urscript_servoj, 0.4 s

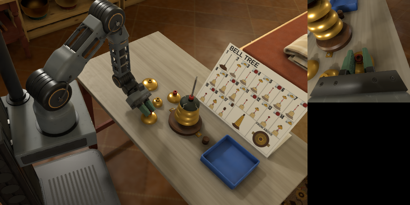R joints -23 50 124 -87 66 -7, 435 -29 787, 35 -84 -42, -92 -39 0, 21. Torso joints 458. Base. Camera 54 -736 1734, 33 58 -74, 91 -41 8
servoj([-0.3948, 0.8725, 2.1604, -1.5222, 1.1443, -0.1236])
rq_move(198)
set_torso([0.458])
set_base([0.000, 0.000, 0.0000])

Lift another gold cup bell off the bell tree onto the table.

servoj([-0.3921, 0.8665, 2.1652, -1.5220, 1.1363, -0.1291])
rq_move(157)
set_base([0.000, 0.000, 0.0002])
